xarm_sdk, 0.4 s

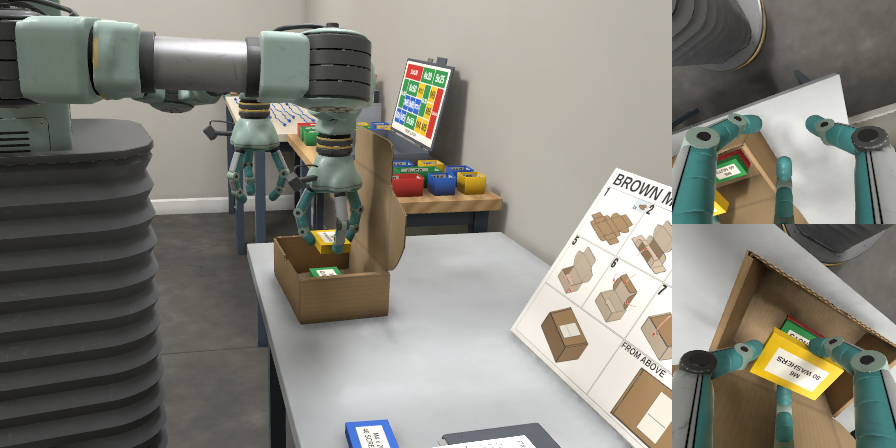R 506 -46 114, 0 0 -100, 10 99 0, 55, tips 0 -33 146, 32 19 146, -31 18 146. L 434 191 144, 0 0 -100, 0 100 0, 52, tips 0 34 146, 29 -17 147, -30 -17 146. Base. Camera 103 -1077 478, 35 89 -29, 93 -36 2
right.set_servo_cartesian([506.4, -46.0, 114.1, -179.8, -0.2, 174.2])
right.set_gripper_position(326)
right.move_thumb(0.0, -32.9, 146.0)
right.move_index(31.7, 18.7, 146.4)
right.move_middle(-31.1, 18.3, 146.4)
left.set_servo_cartesian([434.0, 191.2, 144.0, -179.9, -0.3, -179.9])
left.set_gripper_position(312)
left.move_thumb(0.0, 33.9, 146.3)
left.move_index(29.4, -17.3, 146.5)
left.move_middle(-29.9, -16.9, 146.2)
base.move(0.0, 0.0, 0.0)

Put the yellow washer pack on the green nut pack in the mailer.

right.set_servo_cartesian([508.0, -40.6, 114.6, -180.2, 0.1, 174.2])
right.set_gripper_position(239)
right.move_thumb(0.0, -26.4, 144.0)
right.move_index(19.0, 14.0, 143.4)
right.move_middle(-19.2, 13.7, 143.3)
left.set_servo_cartesian([433.6, 190.5, 144.4, -179.9, -0.2, -179.9])
left.set_gripper_position(310)
left.move_thumb(0.0, 33.4, 146.5)
left.move_index(29.3, -17.3, 146.6)
left.move_middle(-30.4, -16.4, 146.0)
